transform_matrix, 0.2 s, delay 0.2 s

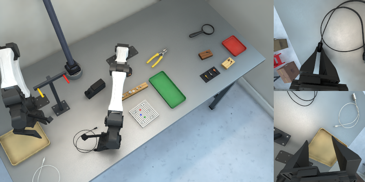R 260 -304 117, 31 1 -95, 71 -67 22, 75. L 463 -125 16, 15 -35 -93, -80 50 -32, 13. Camera 807 -270 1407, -32 32 -89, 58 81 8
right matrix: 0.635 0.706 0.314 0.260 0.741 -0.672 0.014 -0.304 0.221 0.223 -0.949 0.117; gripper: 0.075
left matrix: -0.575 -0.804 0.151 0.463 -0.793 0.502 -0.345 -0.125 0.202 -0.318 -0.926 0.016; gripper: 0.013

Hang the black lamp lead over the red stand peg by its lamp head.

left matrix: -0.620 -0.747 0.238 0.448 -0.777 0.542 -0.321 -0.125 0.111 -0.384 -0.917 0.055; gripper: 0.008
